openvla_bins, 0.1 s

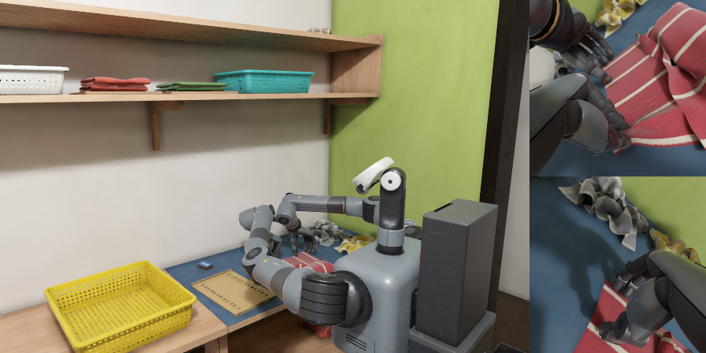R 158 320 1624, 2 98 21, 78 -15 61, 47, tips 17 15 123, 26 78 125, 6 78 125, -15 79 121. L 35 335 1534, 0 97 24, -76 15 -63, 0, tips 16 -31 126, 23 -46 123, 6 -47 125, -13 -48 121. Base. Camera 663, -2 -98 -20

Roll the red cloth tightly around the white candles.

128 129 128 128 128 128 124 128 128 128 128 128 128 128 128 128 128 128 128 128 128 128 128 128 128 1 128 128 128 128 128 128 128 128 128 128 128 128 128 128 128
